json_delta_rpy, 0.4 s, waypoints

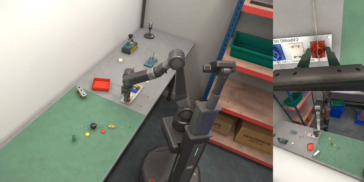R 264 396 23, 0 0 -100, -77 63 0, 40. Base. Camera -987 703 1228, 72 -22 -66, -22 -97 8

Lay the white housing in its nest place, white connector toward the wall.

{"arm": {"position": {"x": 10.4, "y": -14.4, "z": 53.7}, "rotation": {"roll": 0.1, "pitch": 0.1, "yaw": 0.0}}, "base": {"forward": -0.8, "left": -0.1, "turn_left": 0.0}}
